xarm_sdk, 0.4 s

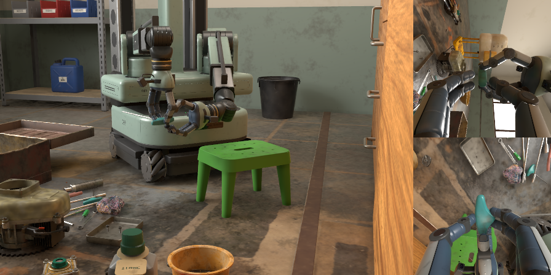R 586 -314 319, 0 0 -100, -97 -26 0, 23, tips 0 -18 146, 12 21 147, -12 22 144. L 576 -281 311, 28 -96 0, 0 0 100, 25, tips 0 21 144, 12 -21 146, -12 -21 146. Camera 1989 -900 585, -87 45 -21, 46 89 0
right.set_servo_cartesian([586.0, -313.5, 319.1, -179.9, 0.2, -74.9])
right.set_gripper_position(153)
right.move_thumb(0.0, -18.2, 145.6)
right.move_index(11.5, 20.9, 146.5)
right.move_middle(-11.5, 22.2, 144.3)
left.set_servo_cartesian([576.3, -281.4, 311.3, 90.2, -0.1, 16.0])
left.set_gripper_position(167)
left.move_thumb(0.0, 21.0, 144.4)
left.move_index(11.5, -20.8, 145.9)
left.move_middle(-11.5, -20.8, 145.9)

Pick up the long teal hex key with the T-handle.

right.set_servo_cartesian([586.0, -313.5, 319.3, -179.9, 0.2, -74.9])
right.set_gripper_position(48)
right.move_thumb(0.0, -0.6, 138.9)
right.move_index(11.5, -1.7, 137.6)
right.move_middle(-11.5, 15.3, 141.9)
left.set_servo_cartesian([576.2, -281.4, 311.4, 90.2, -0.1, 16.0])
left.set_gripper_position(132)
left.move_thumb(0.0, 18.9, 145.2)
left.move_index(11.5, -17.8, 146.2)
left.move_middle(-11.5, -17.8, 146.2)
